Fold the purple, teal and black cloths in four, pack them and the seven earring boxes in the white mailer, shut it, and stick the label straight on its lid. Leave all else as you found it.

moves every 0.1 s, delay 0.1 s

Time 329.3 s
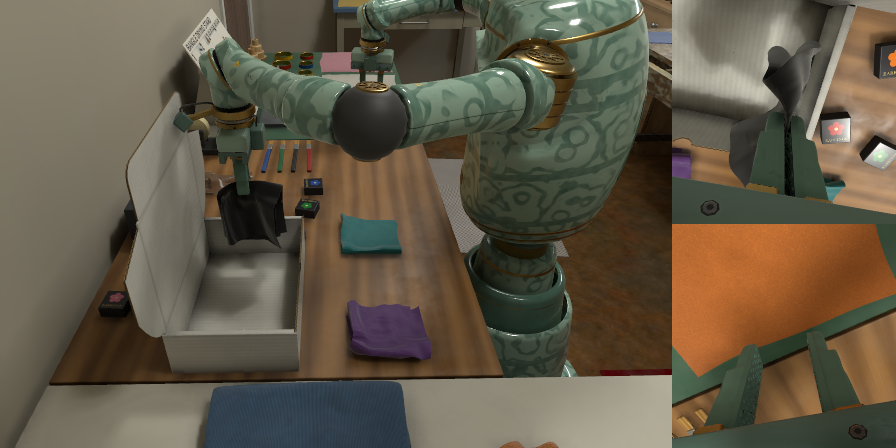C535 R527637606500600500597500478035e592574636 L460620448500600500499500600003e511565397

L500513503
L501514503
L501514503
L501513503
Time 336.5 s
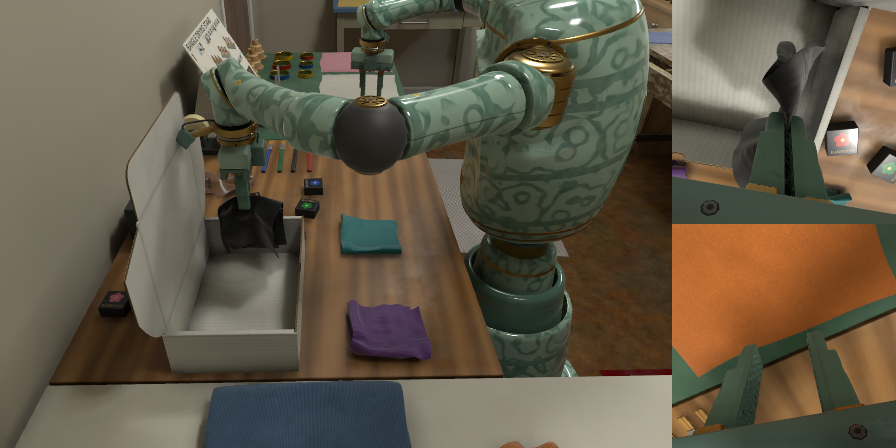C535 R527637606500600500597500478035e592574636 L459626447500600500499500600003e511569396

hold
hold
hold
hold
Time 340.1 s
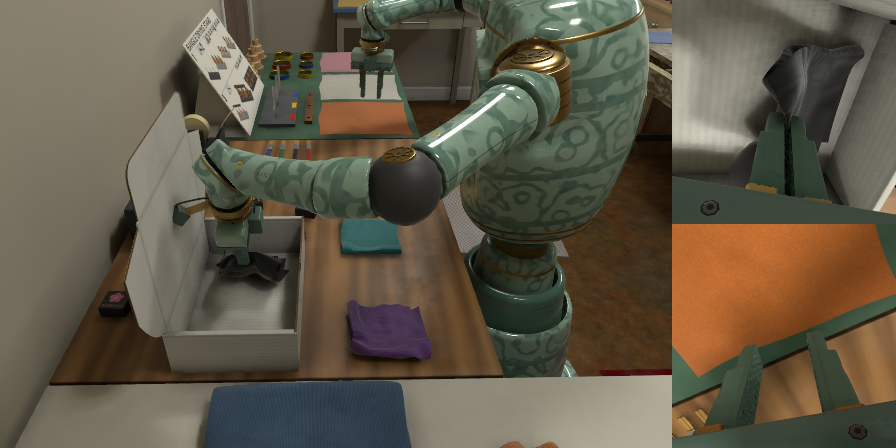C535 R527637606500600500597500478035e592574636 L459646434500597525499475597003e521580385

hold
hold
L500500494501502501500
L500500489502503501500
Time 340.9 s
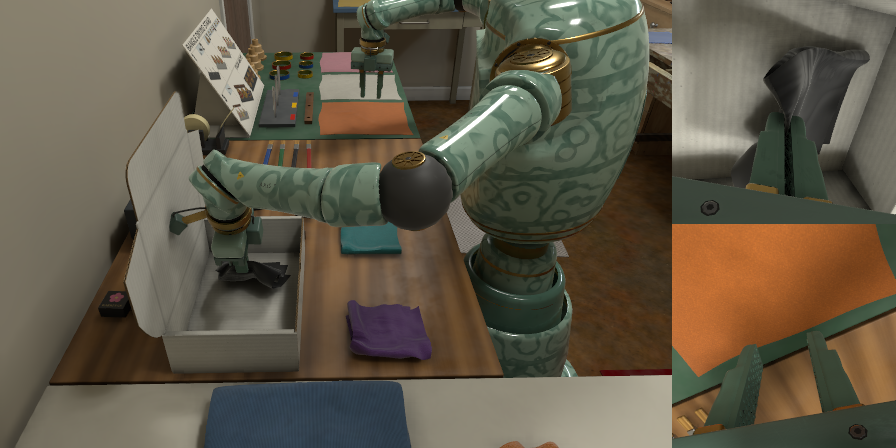C535 R527637606500600500597500478035e592574636 L459646428499596528505472596003e524581383

L501500492
L501500498500501500500
hold
hold
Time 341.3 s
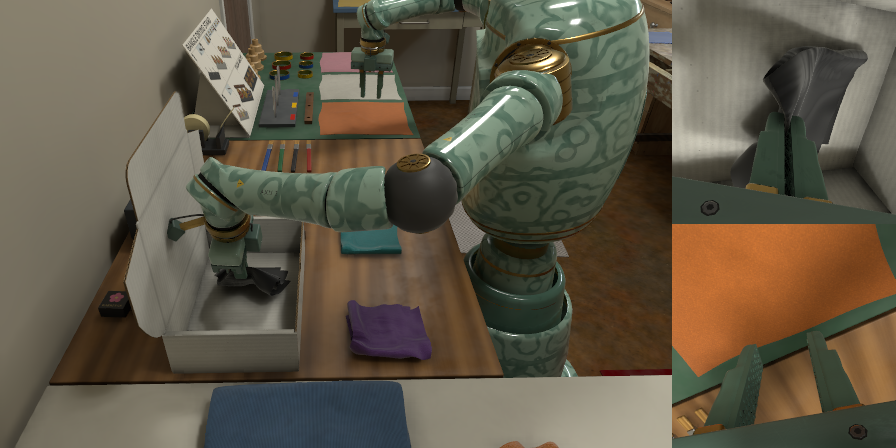C535 R527637606500600500597500478035e592574636 L459647425500595530507470595003e525581382

L500487508497498500500
L500474516494496499500
L500469519493495498500
L500469520494495498500
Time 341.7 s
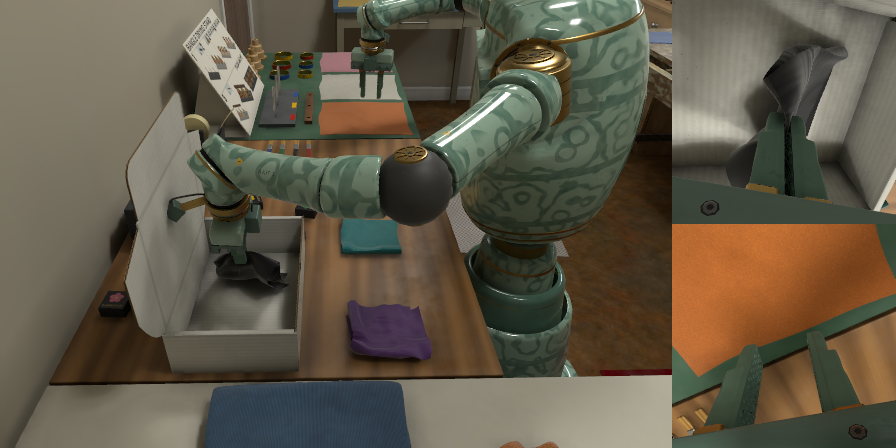C535 R527637606500600500597500478035e592574636 L459641428499597525504475597003e523579383

L500467522494497499500
L501465524494499500500e486481513
L501463525493500500500
L500464525493500500500
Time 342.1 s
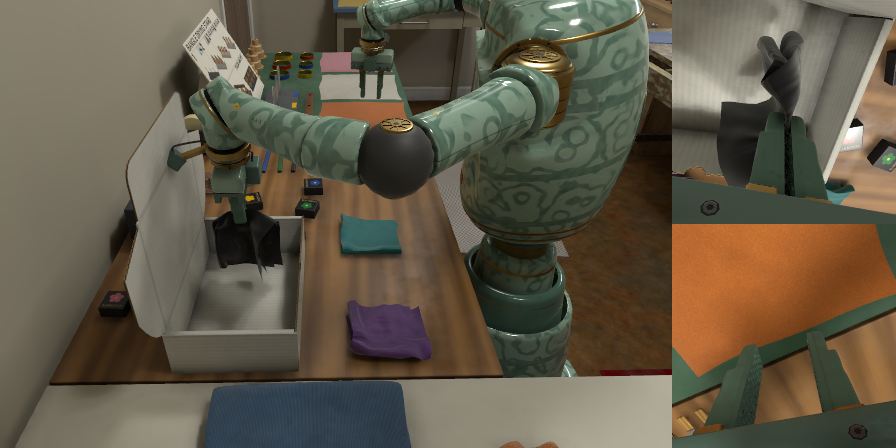C535 R527637606500600500597500478035e592574636 L459627438500599516499484599003e518572387

L500470524494500500500
L500477523494500499500
L500479523494500499500
L501481523494500500500
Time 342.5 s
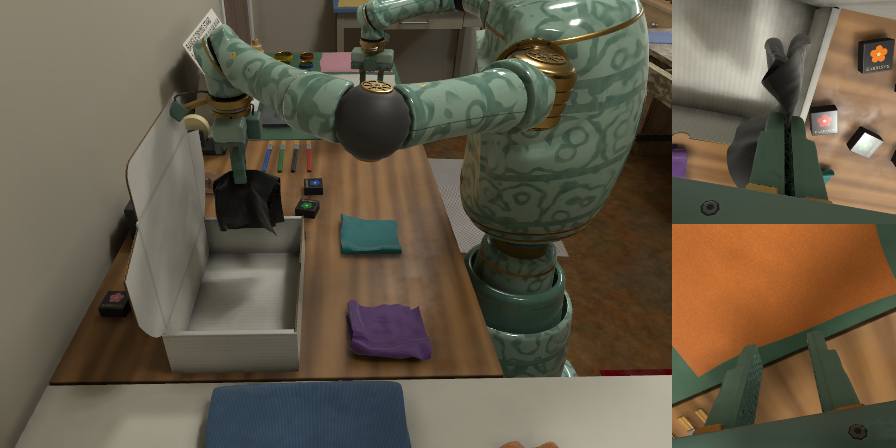C535 R527637606500600500597500478035e592574636 L459612450500600504499496600003e511564396

L501488523
L501496524499501500500
L500499524
L500499524500500500500
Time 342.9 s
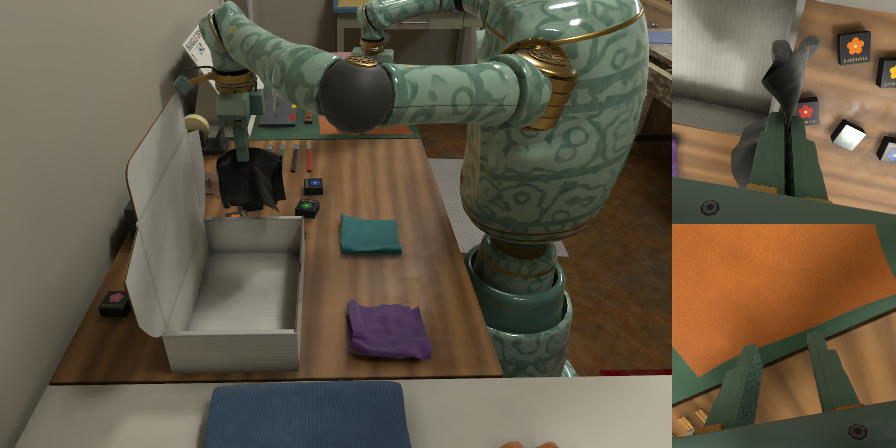C535 R527637606500600500597500478035e592574636 L459608461500600500500500600003e507559405

L501499524
L501500522
L500507515
L500514507
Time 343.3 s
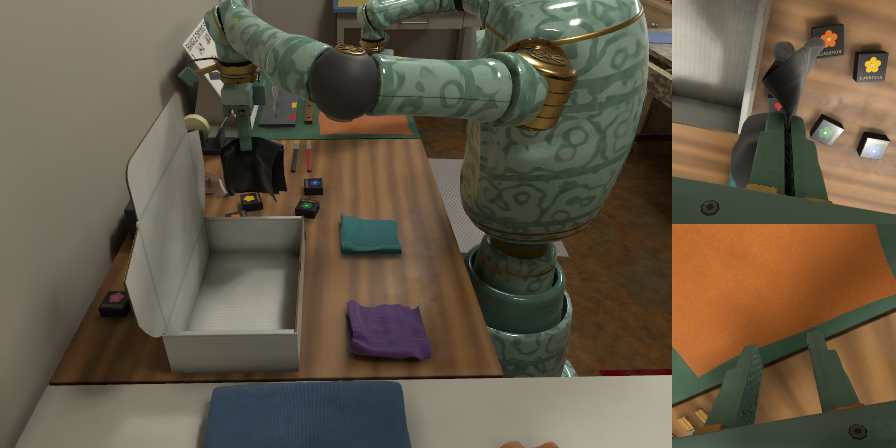C535 R527637606500600500597500478035e592574636 L459609471500600500500500600003e504558413

L500517502
L501517501
L501518500502500501500
L501518497503500501500
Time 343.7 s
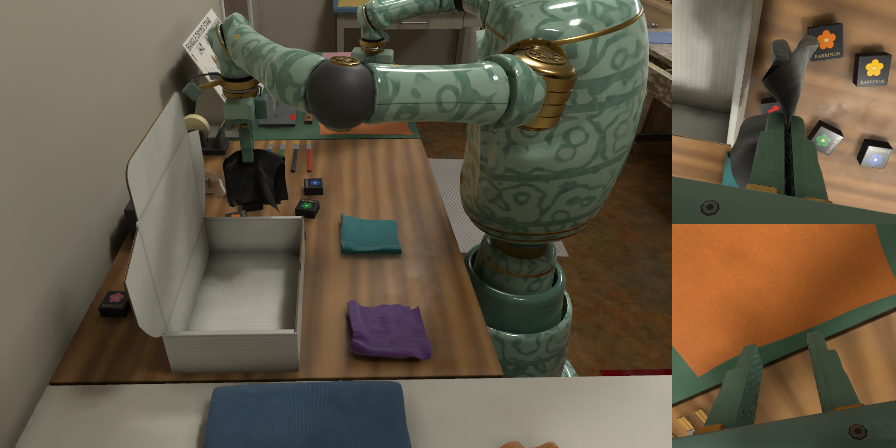C535 R527637606500600500597500478035e592574636 L459616472500600500500500600003e503562414

L500518495503500500500
L501518494504500500500
L501516490506500500500
L500515485508500500500
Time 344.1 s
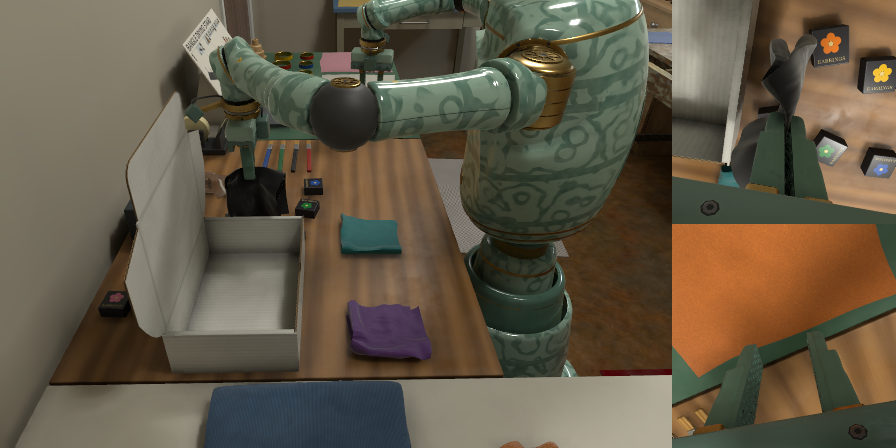C535 R526637606500600500597500478035e592574636 L459625470500600506499494600003e504568410

L500514482510500500500
L501514482510500500500
L501511483510500500500
L501508483510500501500
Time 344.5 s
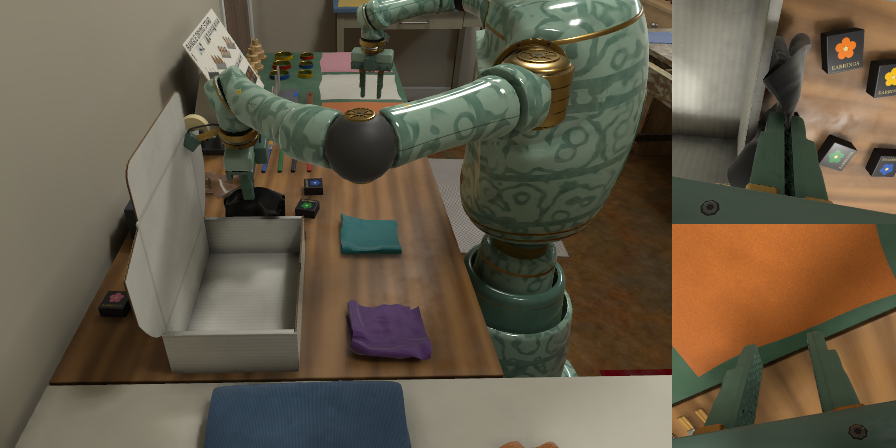C535 R527637606500600500597500478035e592574636 L459631462500598520500480598003e509574400

L501507483510500501500
L500508483510500500500
L500510483509500500500
L500512483508500500500
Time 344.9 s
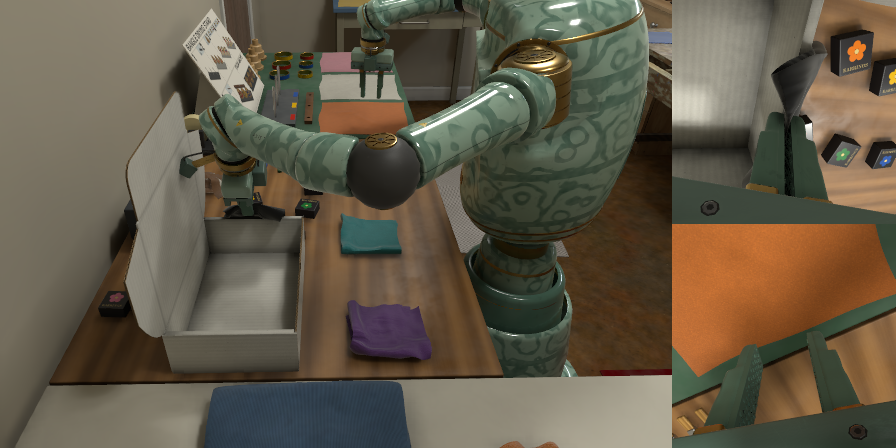C535 R527637606500600500597500478035e592574636 L459635455499594535500465594003e515579391

L501513483509499500500
L501512484508499500500
L500507490505500500500
hold
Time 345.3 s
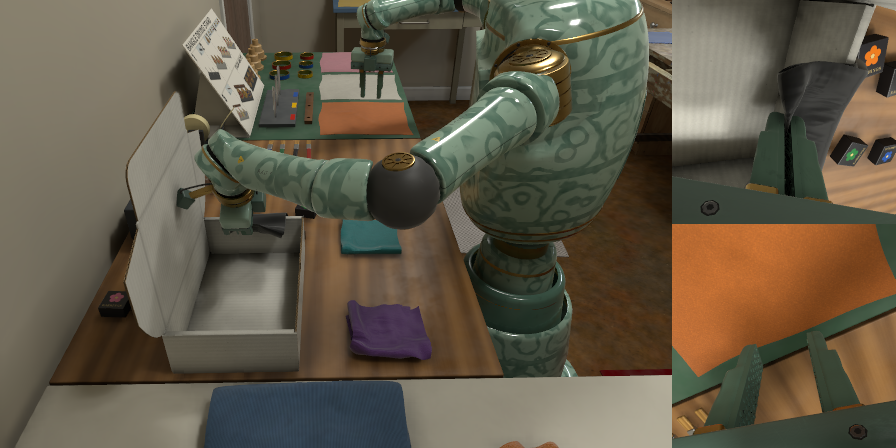C535 R527637606500600500597500478035e592574636 L459640448499589545499455589003e521583386

hold
hold
hold
hold
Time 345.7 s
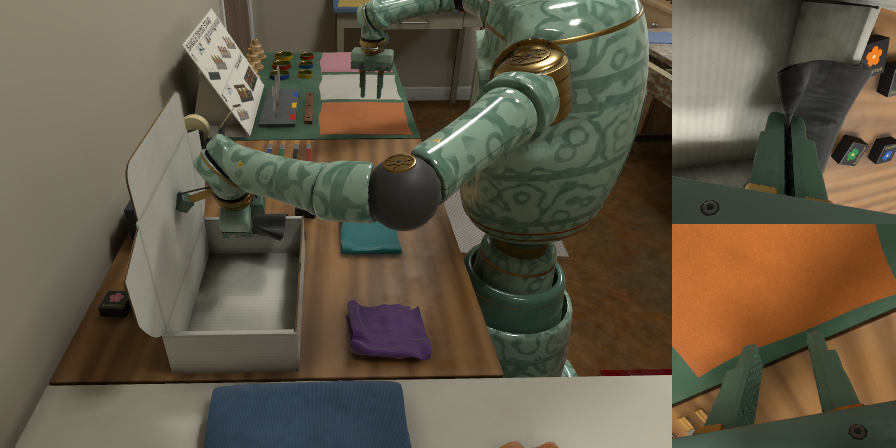C535 R527637606500600500597500478035e592574636 L459640447499589546499454589003e521583386

hold
hold
L501505495502500500500
L501512491504500500500
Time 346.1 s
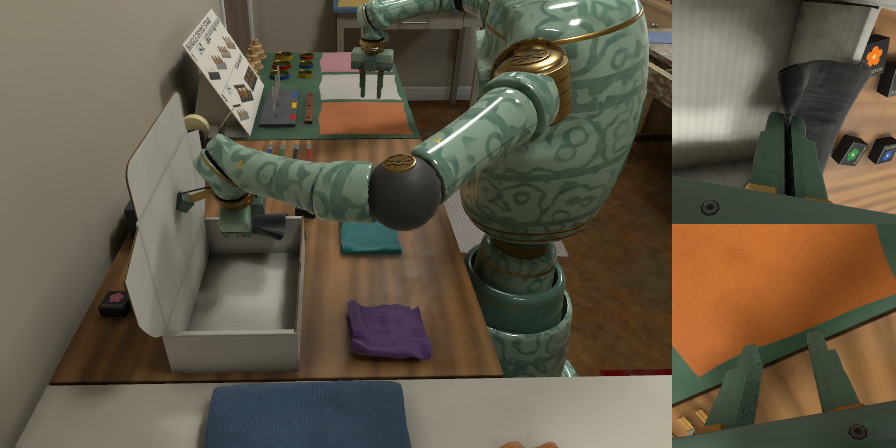C535 R527637606500600500597500478035e592574636 L459640447500588547500453588003e521583386

L501514488505500500500
L500514488505500500500
L501513488504500500500
L501512489504500500500
